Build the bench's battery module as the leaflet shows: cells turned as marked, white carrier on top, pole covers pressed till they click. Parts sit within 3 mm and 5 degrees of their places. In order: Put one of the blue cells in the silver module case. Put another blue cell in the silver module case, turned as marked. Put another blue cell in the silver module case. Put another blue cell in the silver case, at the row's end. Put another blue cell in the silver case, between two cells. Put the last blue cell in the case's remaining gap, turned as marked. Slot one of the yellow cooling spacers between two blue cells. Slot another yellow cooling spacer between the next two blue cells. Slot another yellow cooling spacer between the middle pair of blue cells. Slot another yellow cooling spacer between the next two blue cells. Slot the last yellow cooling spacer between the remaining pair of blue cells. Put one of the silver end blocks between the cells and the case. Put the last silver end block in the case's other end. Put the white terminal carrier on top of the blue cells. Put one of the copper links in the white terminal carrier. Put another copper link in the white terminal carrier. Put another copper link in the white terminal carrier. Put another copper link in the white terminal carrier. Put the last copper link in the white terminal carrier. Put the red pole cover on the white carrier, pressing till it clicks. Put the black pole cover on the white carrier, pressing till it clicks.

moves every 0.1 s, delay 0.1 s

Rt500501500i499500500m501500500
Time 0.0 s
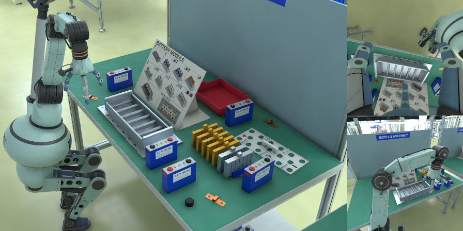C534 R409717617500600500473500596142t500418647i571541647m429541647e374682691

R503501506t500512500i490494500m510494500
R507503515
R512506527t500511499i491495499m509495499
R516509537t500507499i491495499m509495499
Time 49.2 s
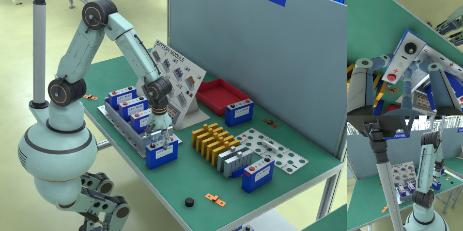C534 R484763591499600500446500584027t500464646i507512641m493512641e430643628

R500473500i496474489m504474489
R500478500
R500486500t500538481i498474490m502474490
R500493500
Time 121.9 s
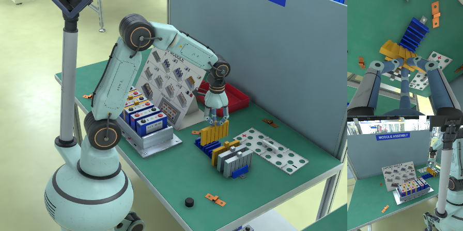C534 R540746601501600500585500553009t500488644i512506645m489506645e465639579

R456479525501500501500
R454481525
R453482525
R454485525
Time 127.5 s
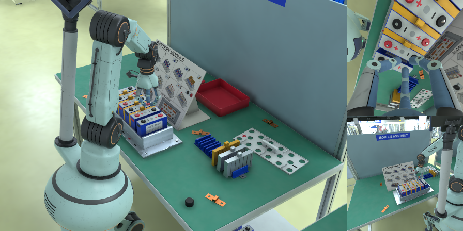C534 R472746639500600501585499553020t500481646i515509645m485509645e447634571

R545495473t500504499i495497498m505497498
R545498473t500499501i502501501m498501501
R545500473m498501501
R547501472
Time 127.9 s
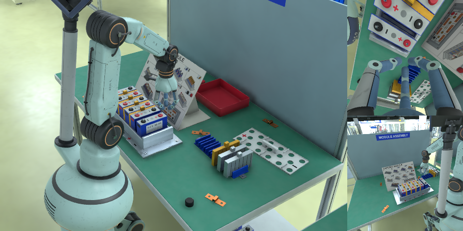C534 R493743625500600502585499553017t500483646i514508645m486508645e445633569

R547502472
R546504473
R546506473
R546507473
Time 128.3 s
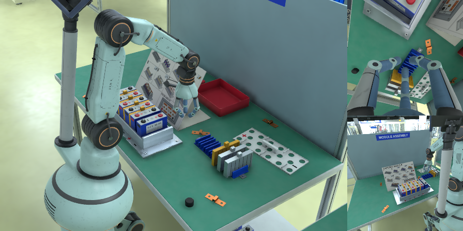C534 R511744614499600502585499553021t500482646i516509646m484509646e450634574

R546507473
R545508473498499499500
R545510474
R544513475499500499500
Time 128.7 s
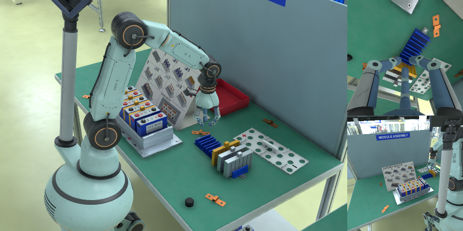C534 R533747601499600501584500554021t500482646i516509646m484509646e462638577

R541515476
R531515481
R520515488
R511512493
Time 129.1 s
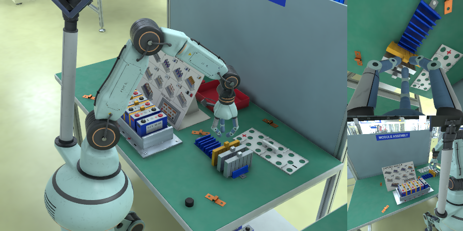C534 R549753591499600501584500554021t500482646i516509646m484509646e475644578

hold
R501501500
hold
hold
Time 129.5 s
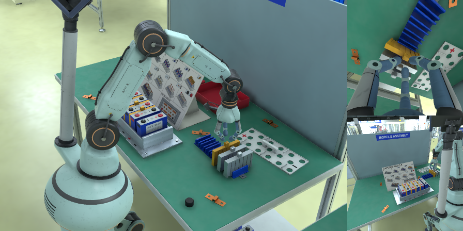C534 R551755590500600500584500554021t500482646i516509646m484509646e479645578

R500506500
R500511500
R500513500
R500512500500501500500m501500500
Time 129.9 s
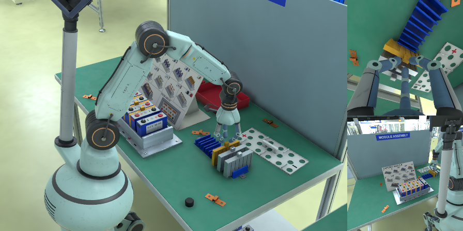C534 R551758590500600500584500554021t500482646i516509646m484509646e480646579

R500511500t500504499i495497498m505497498
R500510500t500501500i500499500m501500500
R500506500t500505498i494496497m506496497
Rt500499501i501501501m499501501
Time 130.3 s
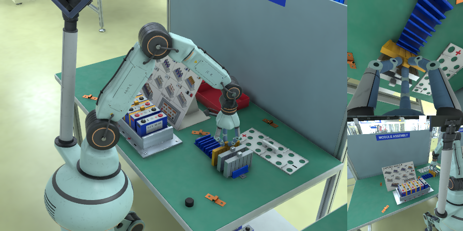C534 R551763590500600500585500553016t500484646i514508646m486508646e482648579

Rt500504499i495498498m505497498
R500500500t500506497i492496496m508496496
Rt500510495i487493493m513493493
Rt500509495i487493492m513493492
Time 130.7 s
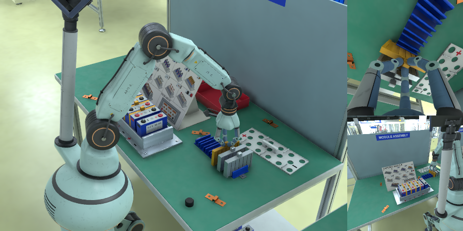C534 R551763590500600500585500553012t500487645i512507645m488507645e483648579

hold
hold
hold
R500490500i488495493
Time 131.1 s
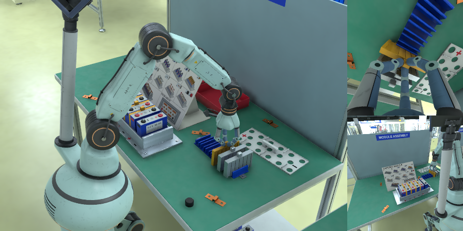C534 R551763590500600500585500553009t500488644i512505644m489506644e483648579

R499479500
R497471501
R494468503
R483467509
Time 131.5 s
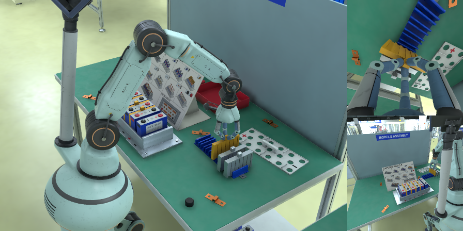C534 R550754590500600500585500553009t500488644i512506644m489506644e478645578

R471468515
R463472519
R459475521
R457478522
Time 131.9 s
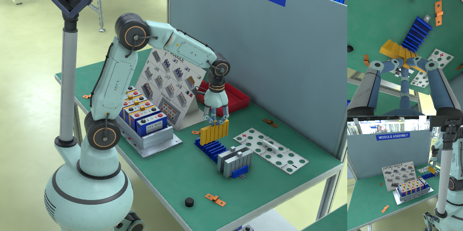C534 R539742596501600500585499553009t500488644i512506644m489506644e464639577

R455480523
R455483523
R454485524
R454486524
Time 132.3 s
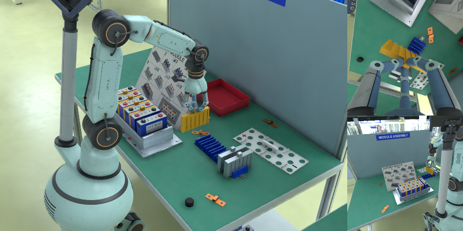C534 R517732608501600500585499553009t500488644i511506644m489506644e448634572

R453488524
R452490524t500507497i487495493m513495493
R453492525501500501500
R452495525
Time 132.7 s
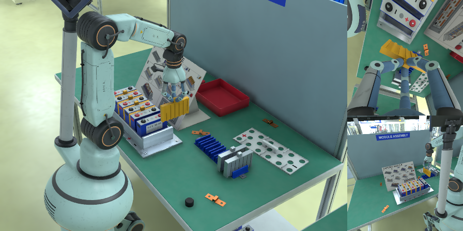C534 R497727618501600500585499553009t500488644i511506644m489506644e438632564

R452498525
R456503522501500501500
R461509520
R473514514
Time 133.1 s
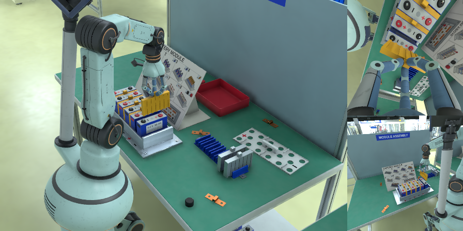C534 R479727627502600500585498553009t500488644i511506644m489506644e439633557

R486515508
R494511504
hold
hold
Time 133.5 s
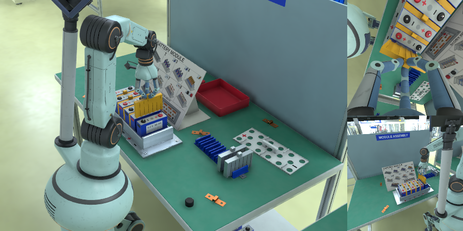C534 R472732632501600500585499553009t500488644i511506644m489506645e442633559

hold
R499502499501500499500
R498506499501500498500
R497513499502500496500
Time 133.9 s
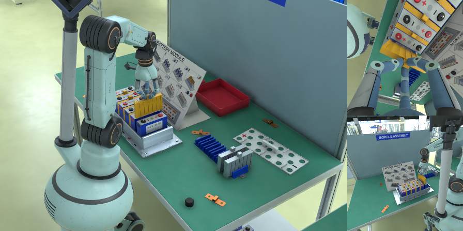C534 R471733631502600501585498553009t500488644i511506644m489506645e441633558

R497520499503500495500
R498526499
R500529499
R500527500
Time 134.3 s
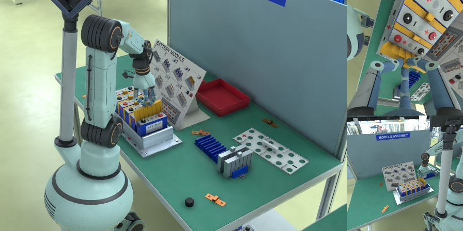C534 R470743631507600504585492553009t500488644i511506644m489506645e442633559

R499522499
R497515498
R496511497
R498508499500500501500i487496493
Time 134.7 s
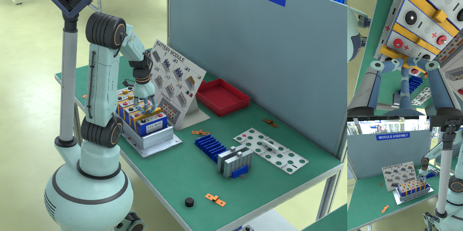C534 R470752631507600504585492553009t500488644i511506644m489506645e445633565

R502507501499500502500
R506507503497500504500
R506506504496500506500
R504504503
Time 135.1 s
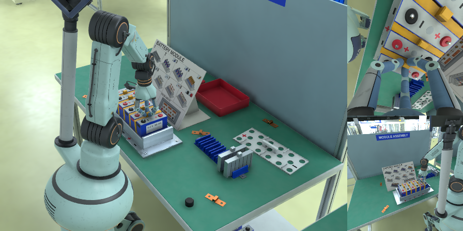C534 R471755631504600502585496553009t500488644i511506644m489506645e447633570

hold
Rm514495492
hold
Rt500505498i490497495m511496495
Rt500502499i496499498m504499498
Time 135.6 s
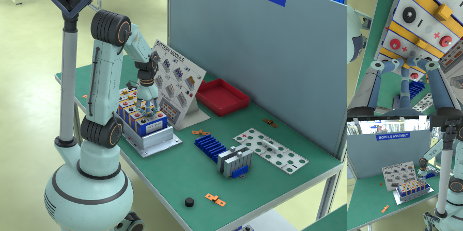C534 R471755632500600500585500553009t500488644i511506644m489506644e448634573

Rt500499500i501501500m499501500
Rt500497500i502501500m497502500
Rt500495500i504502500m496502500
Rt500491501i507504501m493504501
Ri507505502
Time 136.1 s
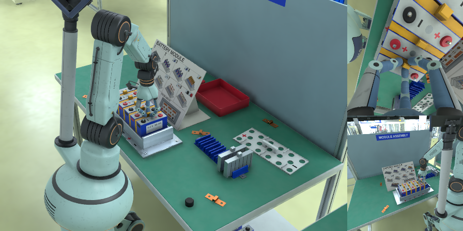C534 R471756632500600500585500553017t500484645i515508644m485508645e448634573

Rt500494502i504503502m496503502
Rm497502502
Ri502502502m497502502
hold
R500500500i503502501
R500498500t500502500i501501501m499501501
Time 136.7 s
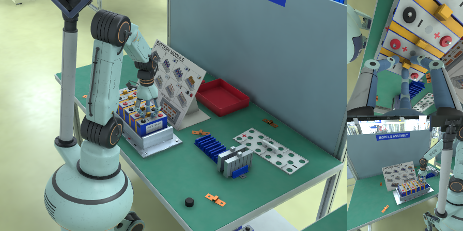C534 R471755632500600500585500553028t500477647i519511646m481511646e448634573

R501491500t500505498i495497498m505498498
R504483498t500509497i488493495m512493495
R512481493t500513494i483490491m517490491
R522481487t500500501i500500501m500499500
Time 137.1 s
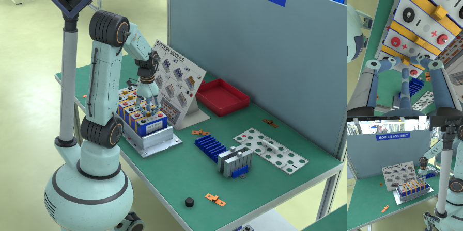C534 R472751631500600500585500553021t500481645i516509645m484509645e446633570

R533484482t500501500i498499500m502499500
R540488477t500493504i509505506m491505506
R544493475i506503503
R545496475
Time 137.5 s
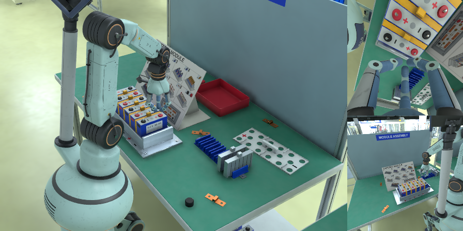C534 R485744623499600500585500553011t500485645i511506644m489506644e443633566

R547498474499499499500
R546501473m499501500
R545502473
R546503474
